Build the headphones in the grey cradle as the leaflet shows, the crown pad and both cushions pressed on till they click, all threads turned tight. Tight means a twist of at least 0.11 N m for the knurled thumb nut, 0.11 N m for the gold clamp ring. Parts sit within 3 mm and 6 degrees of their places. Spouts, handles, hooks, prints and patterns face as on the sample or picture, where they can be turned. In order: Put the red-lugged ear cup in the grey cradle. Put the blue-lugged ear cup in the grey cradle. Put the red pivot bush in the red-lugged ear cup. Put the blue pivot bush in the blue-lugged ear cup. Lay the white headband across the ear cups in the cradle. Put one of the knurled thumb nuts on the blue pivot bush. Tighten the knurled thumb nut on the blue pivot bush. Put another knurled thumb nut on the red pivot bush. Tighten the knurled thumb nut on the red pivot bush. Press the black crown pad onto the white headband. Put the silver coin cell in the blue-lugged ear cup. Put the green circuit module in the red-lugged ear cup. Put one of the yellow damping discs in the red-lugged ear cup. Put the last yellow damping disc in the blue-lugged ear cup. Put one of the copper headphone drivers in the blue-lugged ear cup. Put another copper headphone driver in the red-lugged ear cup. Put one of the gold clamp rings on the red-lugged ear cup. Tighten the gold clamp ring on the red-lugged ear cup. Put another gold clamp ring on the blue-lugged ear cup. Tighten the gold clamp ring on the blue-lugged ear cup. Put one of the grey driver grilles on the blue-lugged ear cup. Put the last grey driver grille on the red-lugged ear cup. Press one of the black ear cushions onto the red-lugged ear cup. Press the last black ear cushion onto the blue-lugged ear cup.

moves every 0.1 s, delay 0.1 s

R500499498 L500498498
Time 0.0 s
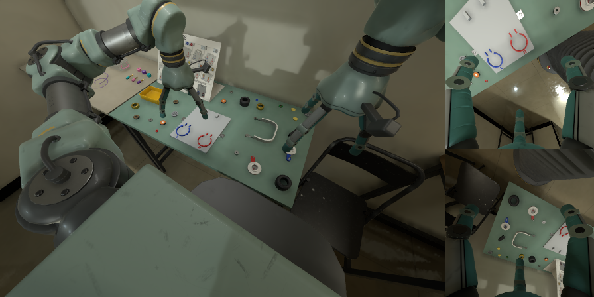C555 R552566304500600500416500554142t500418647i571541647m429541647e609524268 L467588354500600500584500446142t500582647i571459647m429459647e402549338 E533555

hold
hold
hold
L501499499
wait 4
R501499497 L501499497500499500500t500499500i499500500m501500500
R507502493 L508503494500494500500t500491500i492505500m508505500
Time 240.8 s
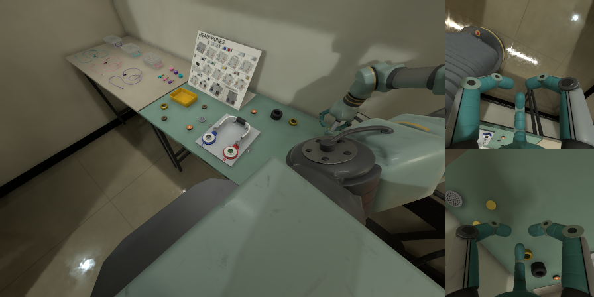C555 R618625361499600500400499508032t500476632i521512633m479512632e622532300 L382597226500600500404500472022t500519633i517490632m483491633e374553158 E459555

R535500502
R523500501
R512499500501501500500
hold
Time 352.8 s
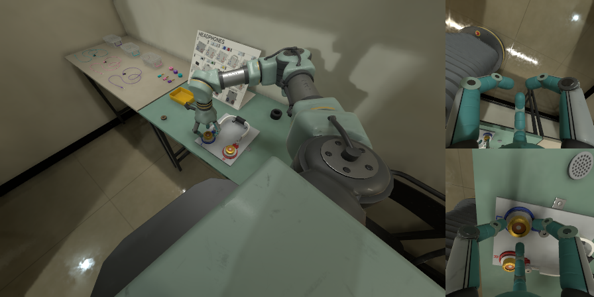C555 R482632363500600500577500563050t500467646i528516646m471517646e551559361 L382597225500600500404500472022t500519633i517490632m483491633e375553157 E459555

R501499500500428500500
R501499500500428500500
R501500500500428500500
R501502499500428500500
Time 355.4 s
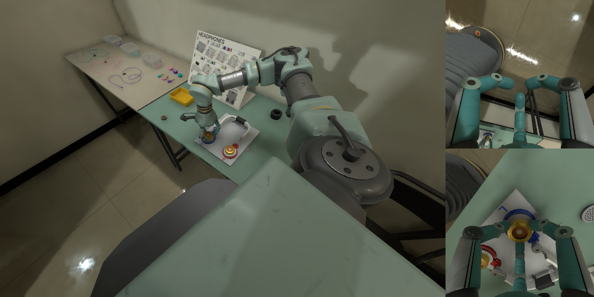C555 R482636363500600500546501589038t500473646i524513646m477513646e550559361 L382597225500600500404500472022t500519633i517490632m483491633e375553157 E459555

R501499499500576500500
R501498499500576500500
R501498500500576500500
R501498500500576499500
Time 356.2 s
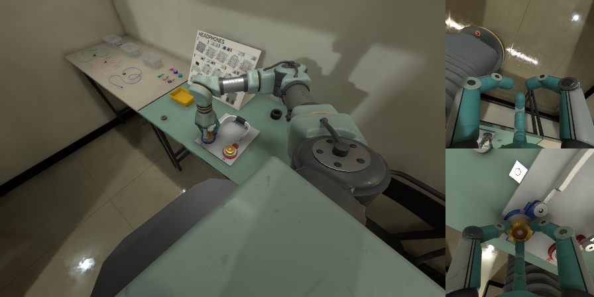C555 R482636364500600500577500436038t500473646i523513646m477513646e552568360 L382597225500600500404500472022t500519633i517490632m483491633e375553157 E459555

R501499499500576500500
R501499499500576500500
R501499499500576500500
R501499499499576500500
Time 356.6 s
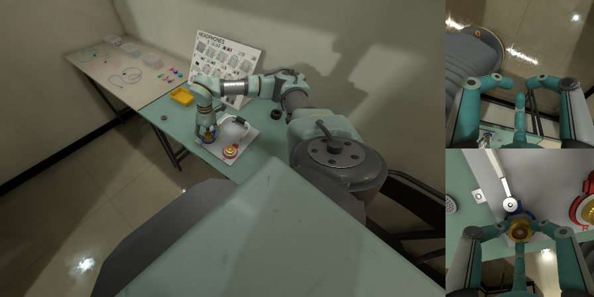C555 R482636363499600500498500400038t500473646i523513646m477513646e553573358 L382597225500600500404500472022t500519633i517490632m483491633e375553157 E459555

R501499499499576500500
R501498499500575500500
R501498499500575499500
R501499499500575499500
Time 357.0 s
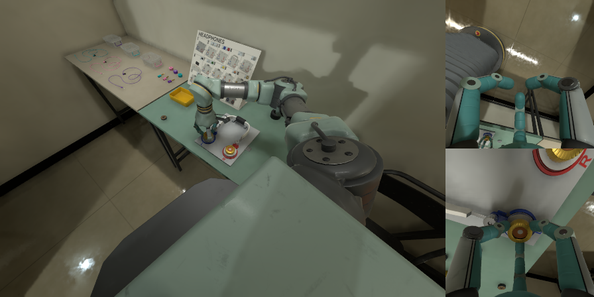C555 R482636363499600500421499438038t500473646i523514646m477513646e553579356 L382597225500600500404500472022t500519633i517490632m483491633e375553157 E459555

R501499500500572500500
R501499500500552500500
hold
hold
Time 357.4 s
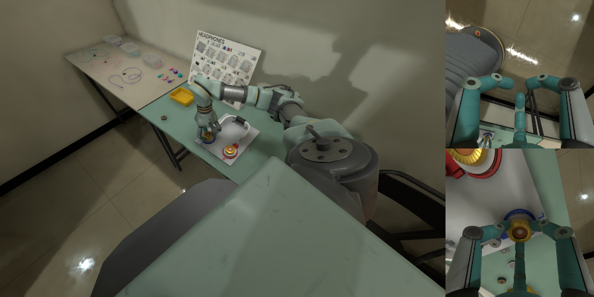C555 R482636363500600500401500516038t500473646i523514646m477513646e552585354 L382597225500600500404500472022t500519633i517490632m483491633e375553157 E459555

hold
Ri490493496
Rt500507498i492495497m508494497
R501498499t500502499i497498499m503498499
R501496499500497500500t500499500i500501500m499500500
R501492499500491500500t500498500i502501500m498501500
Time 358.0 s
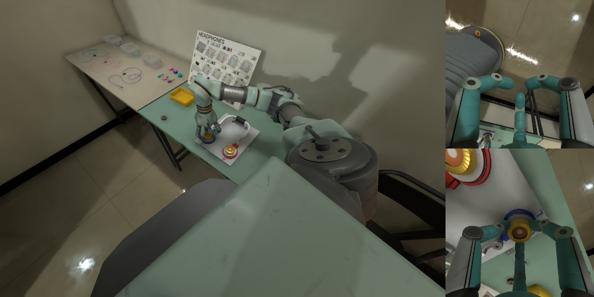C555 R482636363500600500403500523039t500472646i524514646m477514646e552586354 L382597225500600500404500472022t500519633i517490632m483491633e375553157 E459555

R501488500500481500500t500497500i503502500m497502500
R501487500500463500500t500497500
R501490499500446500500t500497500i503501500m497502500
R501494499500434501500t500498500i502501500
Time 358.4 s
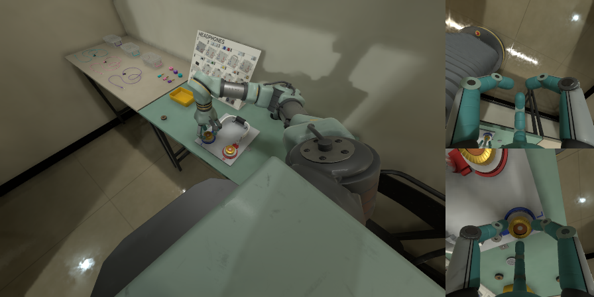C555 R482633364500600500400500495046t500469646i527515646m474515646e552583356 L382597226500600500404500472022t500519633i517490632m483491633e375553157 E459555

R501497499500429501500t500498500m498501500
R501498500500428501500i501501500
R501499500500428500500
R501499500500428500500
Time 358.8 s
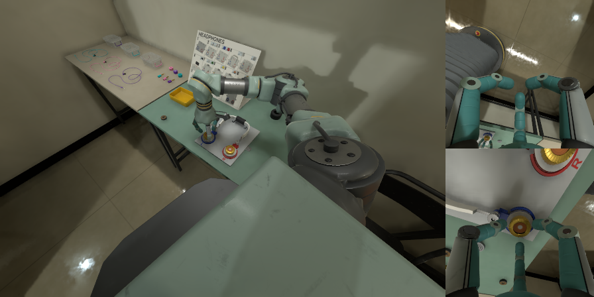C555 R482632363499600500435499424050t500467646i528516646m472516646e553576358 L382597226500600500404500472022t500519633i517490632m483491633e375553157 E459555

R501499499500428500500m499500500
R501498499500428500500
R501498499500428501500
R501498500500428501500
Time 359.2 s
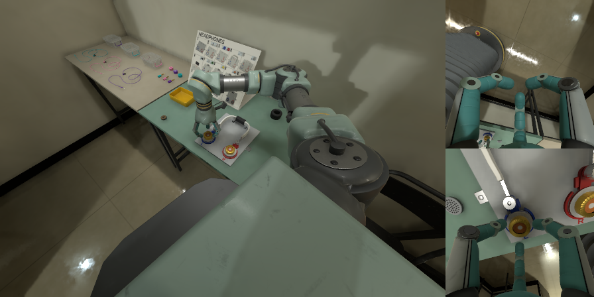C555 R482632363500600500514500401051t500467646i529517646m471517646e552570359 L382597226500600500404500472022t500519633i517490632m483491633e375553157 E459555

R501499500500428501500
R501499500500428500500
R501499499500428500500
R501499499500428500500
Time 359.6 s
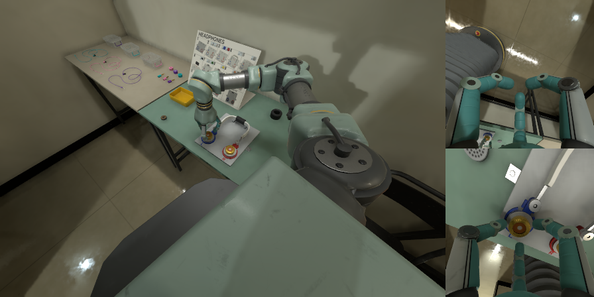C555 R482632364500600500584500445051t500467646i529517646m471517646e552565360 L382597226500600500404500472022t500519633i517490632m483491633e375553157 E459555

R500499499500428501500
R501499499500428501500
R501498500500428501500
R501498500500428500500
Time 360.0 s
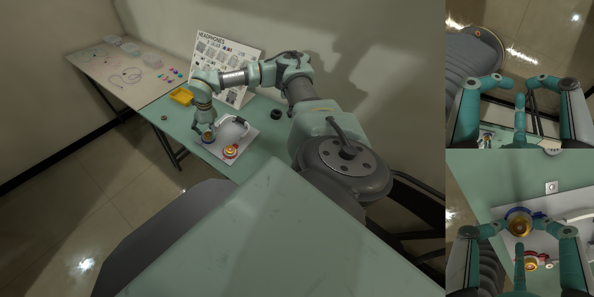C555 R482632363500600500596500526051t500467646i529517646m471517646e552561361 L382597225500600500404500472022t500519633i517490632m483491633e375553157 E459555

R501498500500428500500
R501499499500428500500
R501499499500428501500
R500499499500428501500
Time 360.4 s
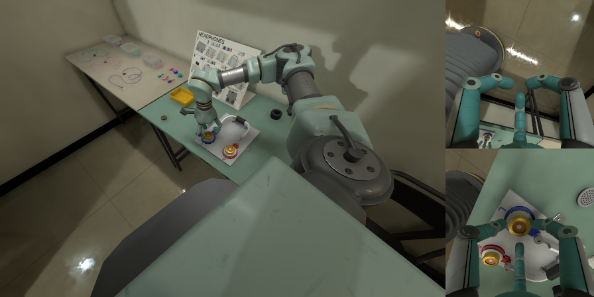C555 R482632363500600500544500590051t500467646i529517646m471517646e551556361 L382597225500600500404500472022t500519633i517490632m483491633e375553157 E459555

R501499500500428501500
R501502500500428500500
R501506500500430500500
R501509499500440500500
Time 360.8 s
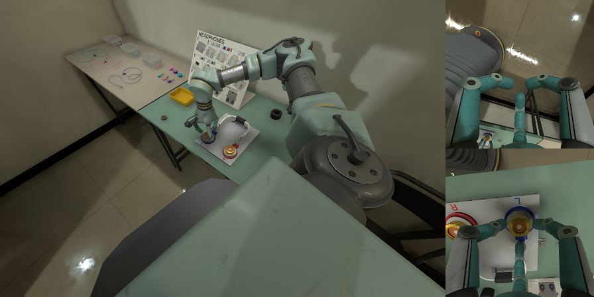C555 R482633363500600500462500593051t500467646i529517646m471517646e550553362 L382597225500600500404500472022t500519633i517490632m483491633e375553157 E459555

R501509500500454500500
R501506499500472500500
hold
hold
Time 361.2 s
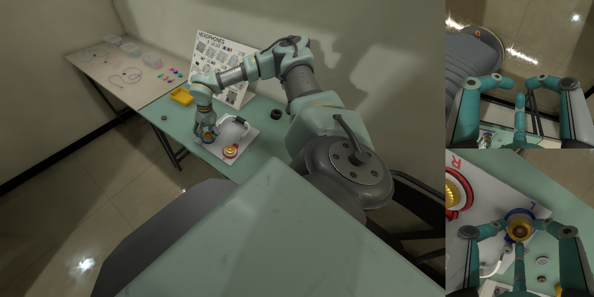C555 R482636363500600500421500562051t500467646i529517646m471517646e548552362 L382597225500600500404500472022t500519633i517490632m483491633e375553157 E459555

hold
R501499500
Rt500503500i497498500m503498500
R501499500500502500500t500504500m504498500
R501499499500505500500t500504500m504498500
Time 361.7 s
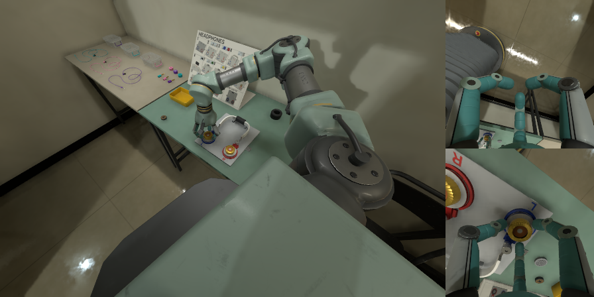C555 R482636363500600500421500561048t500468646i527516646m472516646e548552362 L382597225500600500404500472022t500519633i517490632m483491633e375553157 E459555

R501499499500511500500t500504500i497498500m504498500
R501499499500519500500t500504500i497498500m504498500
R501499500500533500500t500504500i497498500m504498500
R501500500500547500500t500499500i500501500m501500500
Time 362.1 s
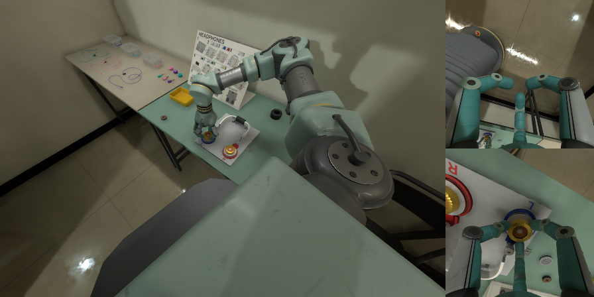C555 R482636363500600499430501572040t500473646i525514646m476514647e548552362 L382597225500600500404500472022t500519633i517490632m483491633e375553157 E459555

R501500500500561500500t500503499i495498498m505497498
R501501499500569500500t500507498i490495497m509494496
R501500499500574500500t500510497i487494495m511491495
R501500499500575500500
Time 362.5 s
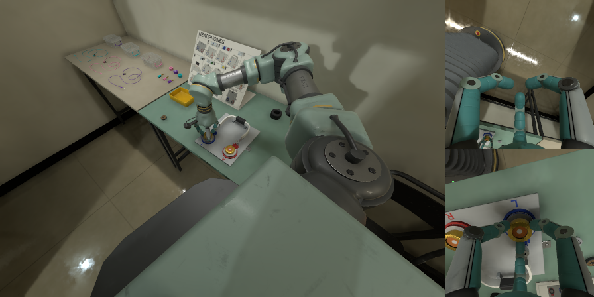C555 R482636363500600499493501600038t500473646i524513646m477514646e549555362 L382597226500600500404500472022t500519633i517490632m483491633e375553157 E459555

R501500500500576500500m511492495
R501500500500576500500
R501499500500576500500
R501500499500576499500
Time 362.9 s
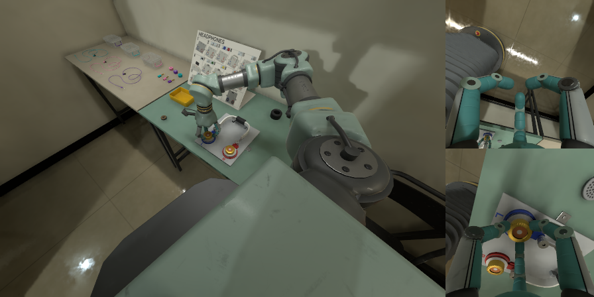C555 R482636364499600499573501568037t500474646i524513646m477513646e551560361 L382597226500600500404500472022t500519633i517490632m483491633e375553157 E459555

R501500499500576499500
R501500499500576499500
R501499499500576500500
R502499499500576500500
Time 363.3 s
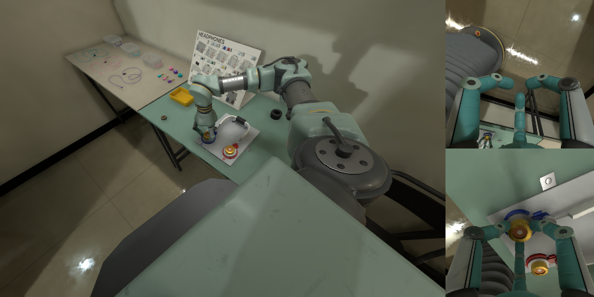C555 R482636363500600499599500486037t500474646i524513646m477513646e551565360 L382597226500600500404500472022t500519633i517490632m483491633e375553157 E459555

R502500499500576500500
R501500500500576499500
R501500499500576499500
R501499499500576499500
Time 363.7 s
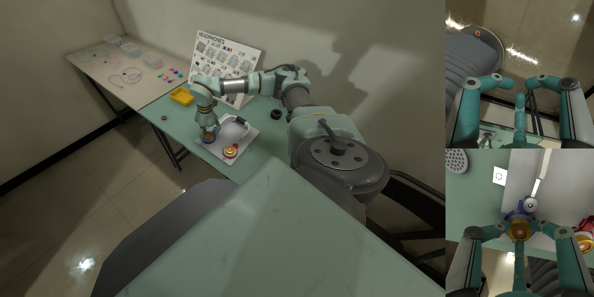C555 R482636363500600500551500414037t500473646i523513646m477513646e553570359 L382597226500600500404500472022t500519633i517490632m483491633e375553157 E459555

R501499499500576500500
R501499499500576500500
R501500499500576500500
R501500499500575500500
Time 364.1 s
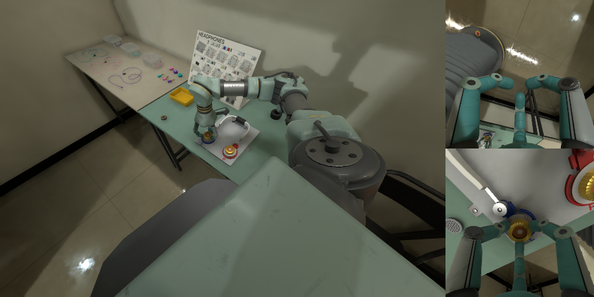C555 R482636363500600500465500406037t500473646i523513646m477513646e553575358 L382597225500600500404500472022t500519633i517490632m483491633e375553157 E459555

R501499499500575500500
R501499499500576500500
R501499499499576500500t500509496i490494496
R501499500499572500500
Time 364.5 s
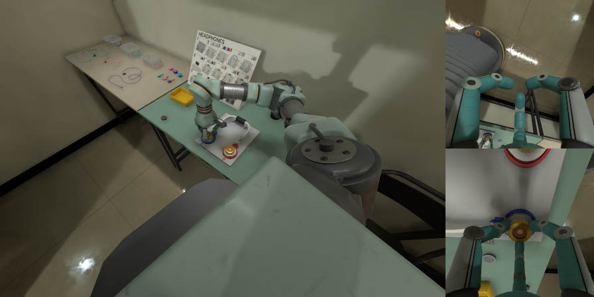C555 R482636363500600500405500467037t500474646i523513646m477513646e552581356 L382597225500600500404500472022t500519633i517490632m483491633e375553157 E459555

R501499500500551500500
R501499500500527500500
hold
hold
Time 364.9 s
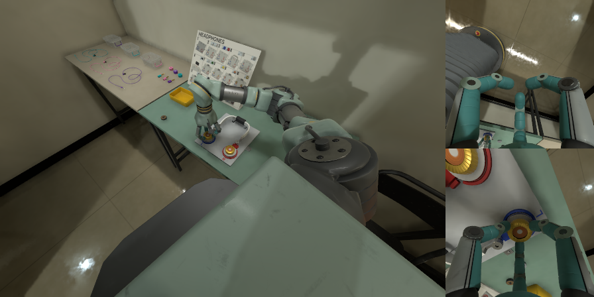C555 R482636363500600500403500523037t500474646i523513646m477513646e552586354 L382597225500600500404500472022t500519633i517490632m483491633e375553157 E459555

hold
R501498500500499500500t500507498i492496498m509495497
R501497500500497500500t500502499i497499499m503498499
R501492499500491500500t500499500i501500500m499500500
R501488499500481500500t500498500i502501500m498501500
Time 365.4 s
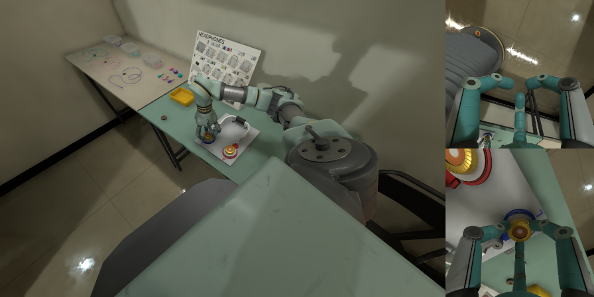C555 R482636363500600499402500521038t500473646i524514646m476513646e552586354 L382597226500600500404500472022t500519633i517490632m483491633e375553157 E459555

R501487499501464500500t500497500i503501500m497502500
R501490500500448500500t500496500i503502500m496503500
R501494500500436501500t500496500i503502500
R501496500500432501500
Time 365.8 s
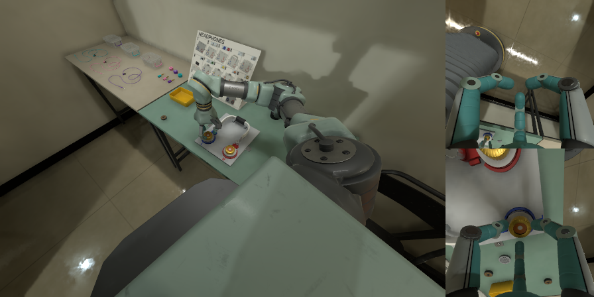C555 R482633363500600500402500478046t500469646i527515646m473515646e552581356 L382597226500600500404500472022t500519633i517490632m483491633e375553157 E459555

R501498499500431501500t500498500
R501499499500431500500i501501500
R501499499500431500500
R501499500500431500500
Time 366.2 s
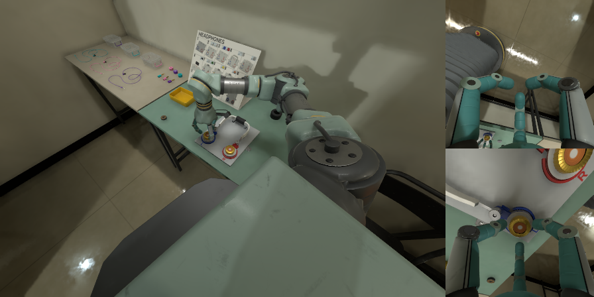C555 R482632363500600500449500414050t500467646i528516646m472516646e552575358 L382597226500600500404500472022t500519633i517490632m483491633e375553157 E459555

R501499500500431501500
R501499500500431501500
R501499499500431501500
R501498499500431500500
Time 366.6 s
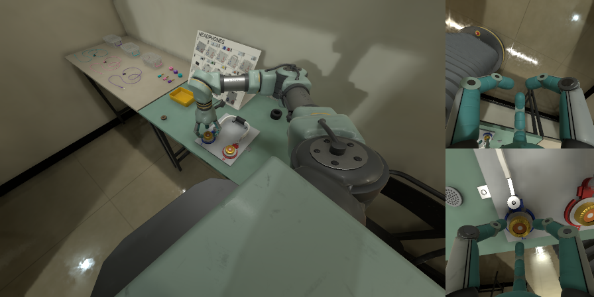C555 R482632364500600499527499404050t500467646i529517646m472516646e553570359 L382597226500600500404500472022t500519633i517490632m483491633e375553157 E459555

R501498499501431500500
R501498500501431500500
R501499499500431501500
R501499500500431500500
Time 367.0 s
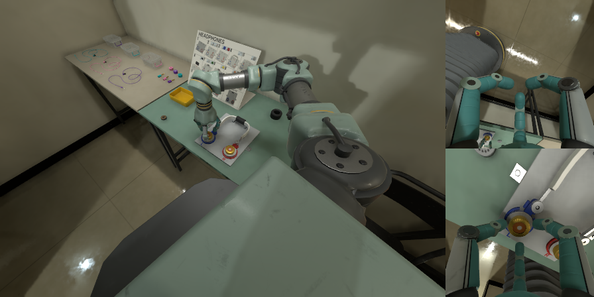C555 R482632363500600500589500454050t500467646i529517646m472516646e552565360 L382597225500600500404500472022t500519633i517490632m483491633e375553157 E459555

R501499500500431500500
R501499500500431500500
R501499499500431500500
R501499499500431500500
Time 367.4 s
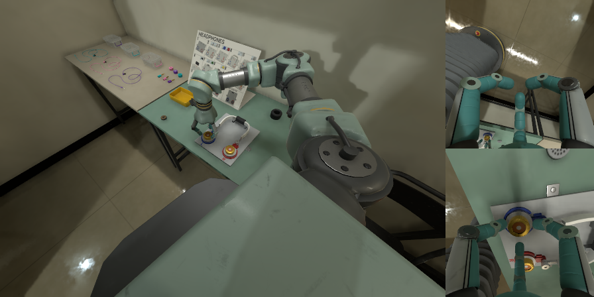C555 R482632364500600500595500532050t500467646i529517646m472516646e551560361 L382597225500600500404500472022t500519633i517490632m483491633e375553157 E459555

R500502499500431501500
R501506499500433501500
R501509500500442500500
R501510500500454500500
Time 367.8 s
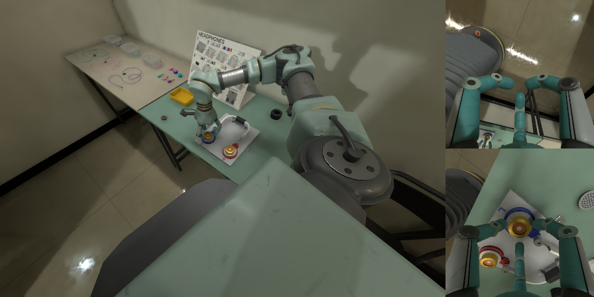C555 R482634363499600500543500590050t500467646i529517646m472516646e551557361 L382597226500600500404500472022t500519633i517490632m483491633e375553157 E459555

R500506500500472500500
hold
R501500499500496500500
hold
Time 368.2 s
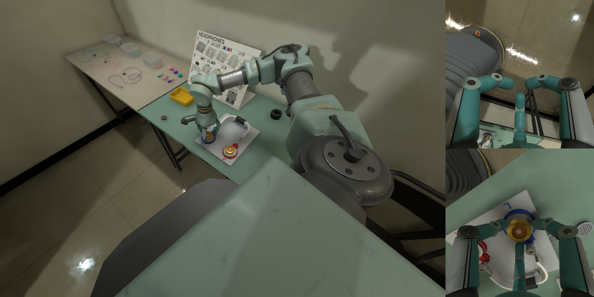C555 R482636363500600500512500599050t500467646i529517646m472516646e550557361 L382597225500600500404500472022t500519633i517490632m483491633e375553157 E459555

hold
R501499499500502500500t500503500i497498500m503498500
R501499500500505500500t500504500m504498500
R501499500500511500500i497498500m504498500
R501499500500519500500t500504500i496498500m504498500
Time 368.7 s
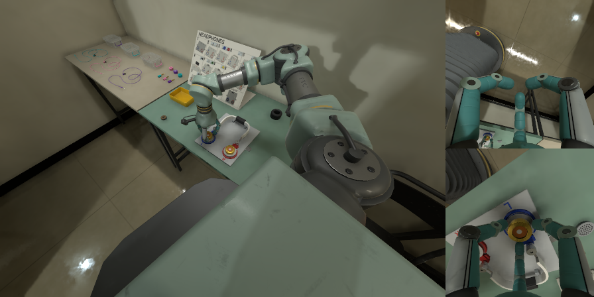C555 R482636363500600500513500599046t500469646i527516646m473515646e550557361 L382597225500600500404500472022t500519633i517490632m483491633e375553157 E459555

R501499499500533500500t500504500m504498500
R501498499500547500500i496498500m504498500
R501499499500560500500t500501500i498499499m502498499
R501499500500569500500t500506498i491495497m508495496
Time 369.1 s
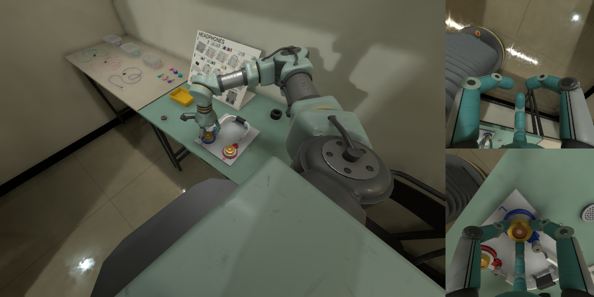C555 R482636363500600500544500590040t500472646i525514647m477514647e550558361 L382597225500600500404500472022t500519633i517490632m483491633e375553157 E459555

R501500500500573500500t500511496i485492494m514491493
R501499500500575500500t500513495i484491493m516490493
R501499499500575500500m515491493
R501499499500575500500
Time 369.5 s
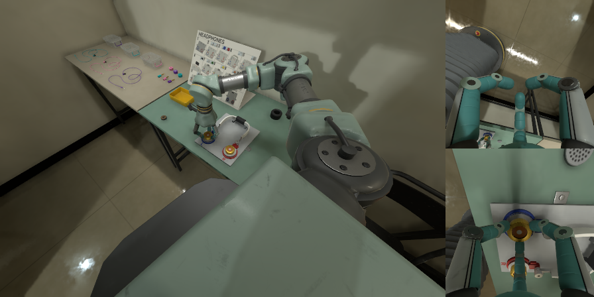C555 R482636363500600500596500528037t500473646i523513646m478513646e551563361 L382597225500600500404500472022t500519633i517490632m483491633e375553157 E459555

R501499499500575500500
R501500500500573499500
R501500500500564500500
R501501500500552500500
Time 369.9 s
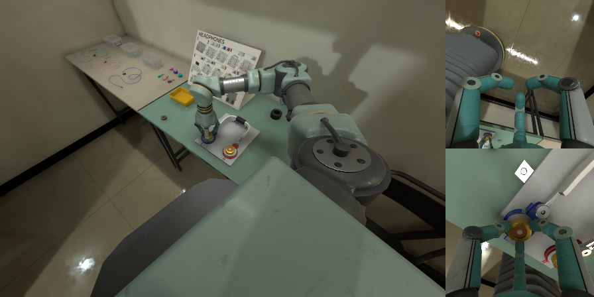C555 R482636363499600500583500444037t500473646i523513646m478513646e552568360 L382597226500600500404500472022t500519633i517490632m483491633e375553157 E459555

R501501500500539500500
R502500500500530500500
R502500500500524500500
R502500500500522500500
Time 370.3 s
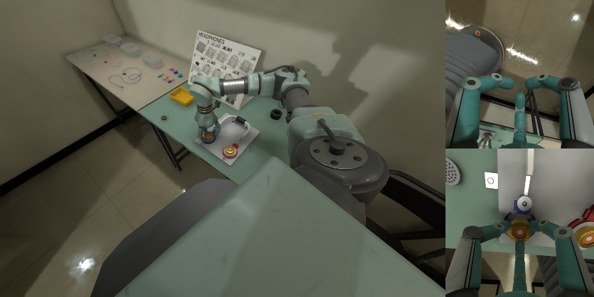C555 R482637364499600500543500410037t500473646i523513646m478513646e552571359 L382597226500600500404500472022t500519633i517490632m483491633e375553157 E459555

R502500500500521500500
R502500499500520500500m514489493
R502500499500516500500
R502500500500512500500
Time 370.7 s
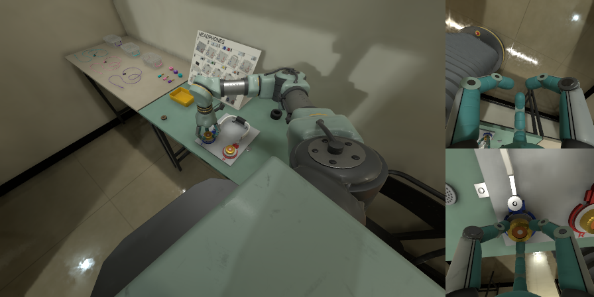C555 R482637364499600500520500402037t500473646i524512646m479514646e553572359 L382597226500600500404500472022t500519633i517490632m483491633e375553157 E459555

R502500500499509499500
R502500500499507499500i484494493m513488493
R502500499500507500500
R501499500500499500500
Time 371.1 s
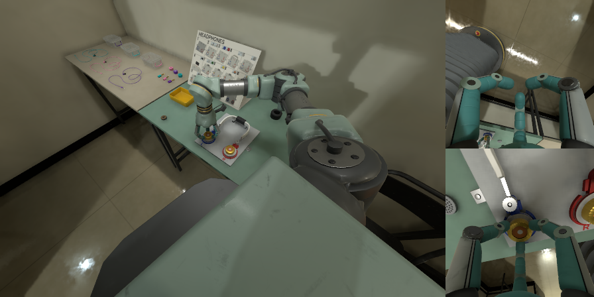C555 R482637364500600500507500400037t500473646i524512646m479514646e552573359 L382597226500600500404500472022t500519633i517490632m483491633e375553157 E459555

hold
hold
hold
hold
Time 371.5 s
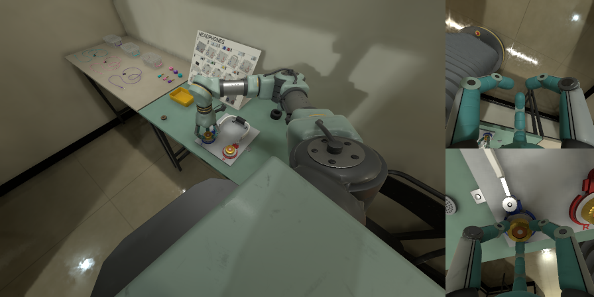C555 R482637363500600500508500400037t500473646i524513646m478513646e552573359 L382597226500600500404500472022t500519633i517490632m483491633e375553157 E459555

R501499500500507500500m512488493
R501499500500512500500
R501499500500517500500
R501499500500498500500i483495493
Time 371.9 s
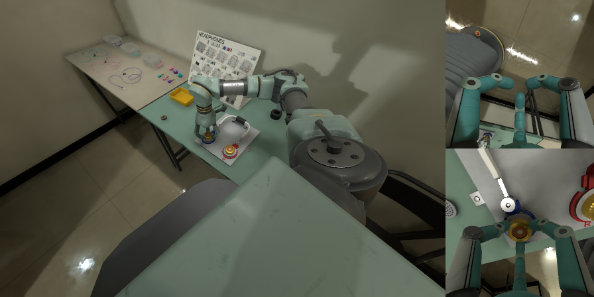C555 R482637364500600500501500400037t500473646i524512646m479514646e552573358 L382597226500600500404500472022t500519633i517490632m483491633e375553157 E459555

Ri482497493m511486493
hold
hold
hold
